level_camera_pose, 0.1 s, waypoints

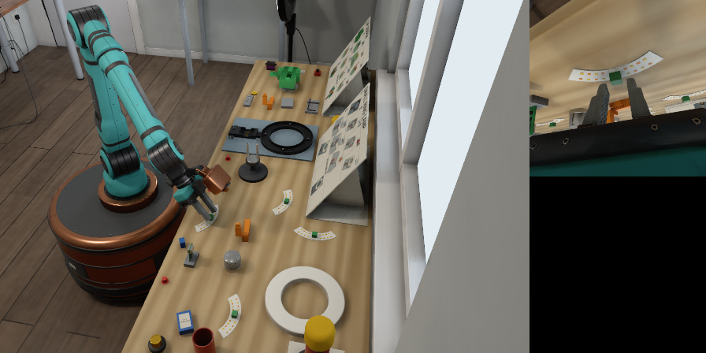R -173 999 988, 53 81 -23, 40 0 91, 27. Camera 1029, 0 65 76, 100 0 0
R457750497553581477540500591027

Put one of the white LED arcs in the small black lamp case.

R457752497552582477539500592027
